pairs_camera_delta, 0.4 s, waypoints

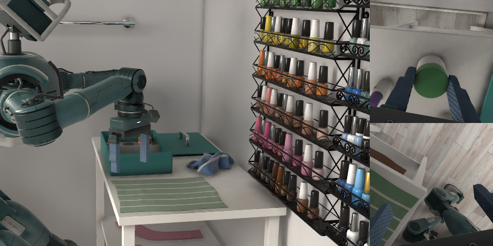R -138 99 1489, -3 98 21, -53 16 -83, 110. L -235 14 2449, -2 98 20, 100 0 8, 42. Base. Camera 1273, 2 -98 -20

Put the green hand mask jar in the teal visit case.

R: position x=+0 y=+0 z=+0 | L: position x=-3 y=-65 z=-45 rotation rx=+0.0 ry=+4.2 rz=+0.8 grip=-14 | base forward=+0 left=+0 turn_left=+0.0
